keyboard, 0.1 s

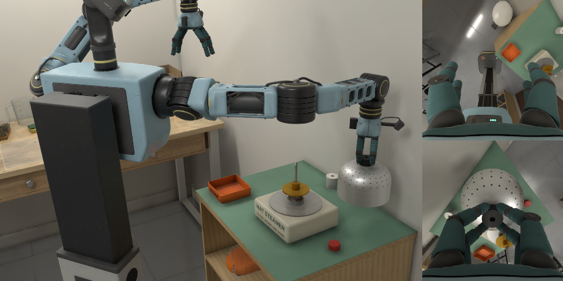R 419 592 1185, -1 100 0, -36 0 -93, 9, tips 19 -12 129, 19 13 130, -19 13 130, -19 -13 130. L -85 318 1546, 0 100 0, 91 0 -42, 112, tips 19 66 131, 19 -66 131, -19 -66 131, -19 66 131. Base. Camera 813, -3 39 92, 100 6 0

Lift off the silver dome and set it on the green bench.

R> d2 f18 w1 e2 x9
